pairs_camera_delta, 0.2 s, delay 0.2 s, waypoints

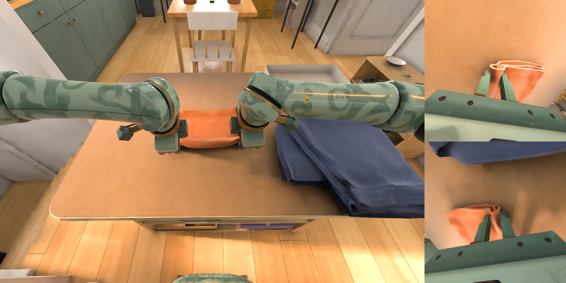R 87 -10 494, -2 32 95, 7 95 -32, 22. L -105 0 486, -1 30 95, -6 -95 30, 21. Base. Head 0 53. Camera 405, 0 -61 -80

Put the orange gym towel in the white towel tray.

R: position x=+0 y=-3 z=+5 rotation rx=+6.3 ry=-0.4 rz=+0.3 grip=-10 | L: position x=+0 y=-2 z=+3 rotation rx=+6.5 ry=-0.4 rz=+0.3 grip=-9 | base forward=+0 left=+0 turn_left=+0.0 | head pan=+0.0 tilt=-0.1
